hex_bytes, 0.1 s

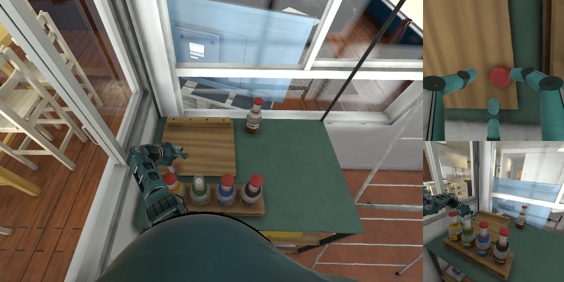R -170 810 446, 16 97 18, -64 24 -73, 60, tips 0 -38 153, 33 19 153, -33 19 153. Base. Head -8 55. Camera 880, 0 82 57, 100 0 0

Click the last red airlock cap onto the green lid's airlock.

7F87FF890800800800982800800800800800800800800800800800800800800
